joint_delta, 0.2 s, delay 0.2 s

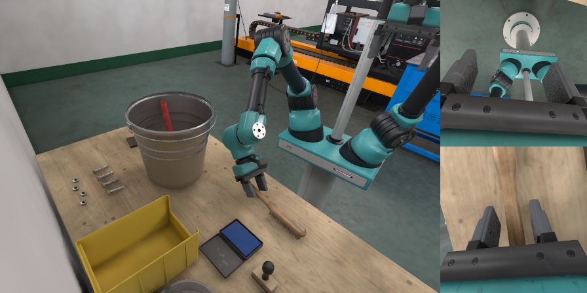R joints -13 45 89 28 37 -88, 671 -28 40, 13 63 -77, 98 -19 0, 44. L joints -33 16 72 -17 103 26, 503 168 488, 0 0 -100, -9 -100 0, 94. Camera 1200 247 632, -62 -52 -59, -67 74 5

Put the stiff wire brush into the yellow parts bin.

R500510499506491492501
